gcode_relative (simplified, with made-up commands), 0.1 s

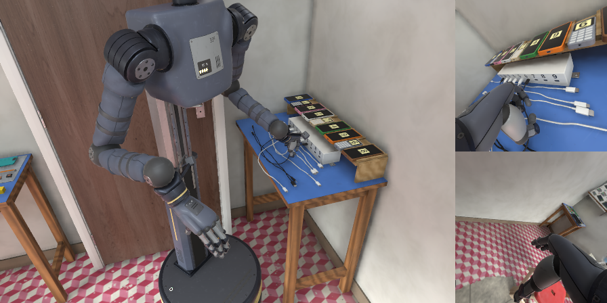R 340 -300 209, 0 0 -100, 99 17 0, 96, tips 15 -12 123, 21 106 124, 4 106 125, -13 107 122, -28 104 102. L 237 394 58, 9 13 -99, 15 -98 -11, 8, tips 18 -31 107, 18 -64 108, 6 -44 74, -10 -41 65, -22 -40 59. Base. Camera 752 -673 830, -55 64 -54, 78 62 -5

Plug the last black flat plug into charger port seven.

T2 G91 G1 X3.3 Y-10.5 Z0.0 A0.1 B0.6 C-4.1 S7.7
